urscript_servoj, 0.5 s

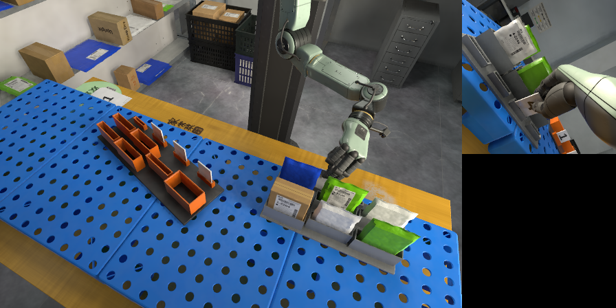R joints -52 3 89 -67 -74 55, 537 243 162, 43 -44 -79, 89 7 45, 0, tips 20 46 148, 31 65 150, 8 64 149, -13 48 74. Torso joints 730. Camera 1048 94 774, -62 -18 -76, -29 96 1
servoj([-0.9130, 0.0543, 1.5535, -1.1778, -1.2864, 0.9537])
rq_move(255)
set_thumb([0.020, 0.046, 0.148])
set_index([0.031, 0.065, 0.150])
set_middle([0.008, 0.064, 0.149])
set_ring([-0.013, 0.048, 0.074])
set_torso([0.730])

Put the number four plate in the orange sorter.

servoj([-0.8756, -0.0389, 1.8796, -1.0935, -1.4072, 0.7193])
set_thumb([0.023, 0.070, 0.139])
set_index([0.028, 0.052, 0.145])
set_middle([0.007, 0.055, 0.144])
set_ring([-0.013, 0.050, 0.069])
